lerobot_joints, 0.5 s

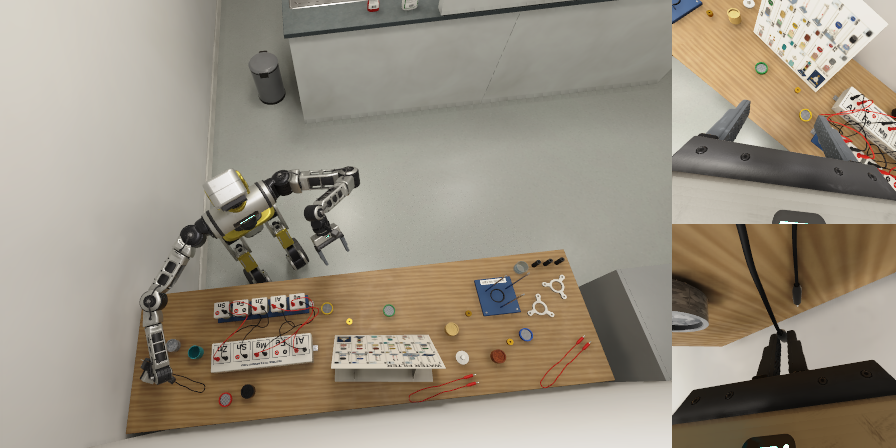R joints 70 65 -87 46 54 -103 -54, 310 -689 849, -62 -45 -65, 58 -81 1, 11. L joints 102 56 -68 119 76 -95 59, 470 220 1119, 64 -1 -77, -1 -100 0, 90. Torso joints 359. Base. Camera 907 4 2467, -37 20 -91, 56 82 -5
{"right_j1.pos": 70.2, "right_j2.pos": 65.1, "right_j3.pos": -87.0, "right_j4.pos": 46.4, "right_j5.pos": 54.1, "right_j6.pos": -103.2, "right_j7.pos": -53.6, "right_grip.pos": 10, "left_j1.pos": 101.9, "left_j2.pos": 56.1, "left_j3.pos": -68.4, "left_j4.pos": 119.1, "left_j5.pos": 75.7, "left_j6.pos": -95.1, "left_j7.pos": 59.1, "left_grip.pos": 82, "t1.pos": 358.7, "forward.pos": 0.0, "left.pos": 0.0, "turn_left.pos": 0.0}

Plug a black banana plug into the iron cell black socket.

{"right_j1.pos": 90.4, "right_j2.pos": 69.3, "right_j3.pos": -90.1, "right_j4.pos": 57.4, "right_j5.pos": 39.6, "right_j6.pos": -104.3, "right_j7.pos": -65.0, "right_grip.pos": 0, "left_j1.pos": 101.9, "left_j2.pos": 56.1, "left_j3.pos": -68.4, "left_j4.pos": 119.1, "left_j5.pos": 75.8, "left_j6.pos": -95.1, "left_j7.pos": 59.1, "left_grip.pos": 82, "t1.pos": 358.6, "forward.pos": 0.0, "left.pos": 0.0, "turn_left.pos": 0.0}
